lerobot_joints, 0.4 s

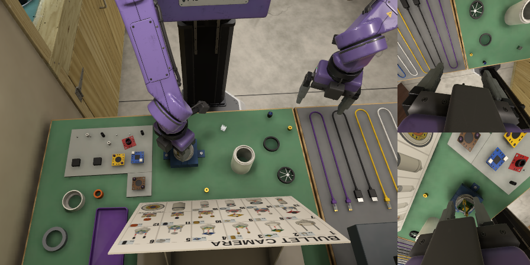R joints 137 -7 13 98 5 -45 76, 508 -126 78, 0 0 -100, -70 -71 0, 46. L joints 145 52 35 119 -42 -84 48, 441 252 174, 0 0 -100, -39 -92 0, 94. Torso joints 766. Base. Camera 833 -86 796, -46 3 -89, 6 100 0
{"right_j1.pos": 136.5, "right_j2.pos": -7.4, "right_j3.pos": 13.5, "right_j4.pos": 97.5, "right_j5.pos": 5.4, "right_j6.pos": -45.0, "right_j7.pos": 75.8, "right_grip.pos": 49, "left_j1.pos": 144.6, "left_j2.pos": 52.3, "left_j3.pos": 34.8, "left_j4.pos": 118.5, "left_j5.pos": -41.9, "left_j6.pos": -83.7, "left_j7.pos": 48.1, "left_grip.pos": 100, "t1.pos": 766.0, "forward.pos": 0.0, "left.pos": 0.0, "turn_left.pos": 0.0}

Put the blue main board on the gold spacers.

{"right_j1.pos": 142.5, "right_j2.pos": -0.4, "right_j3.pos": 16.0, "right_j4.pos": 99.5, "right_j5.pos": 0.9, "right_j6.pos": -52.7, "right_j7.pos": 62.5, "right_grip.pos": 53, "left_j1.pos": 144.4, "left_j2.pos": 52.0, "left_j3.pos": 34.9, "left_j4.pos": 118.3, "left_j5.pos": -41.8, "left_j6.pos": -83.6, "left_j7.pos": 48.0, "left_grip.pos": 100, "t1.pos": 765.9, "forward.pos": -0.1, "left.pos": 0.0, "turn_left.pos": 0.0}
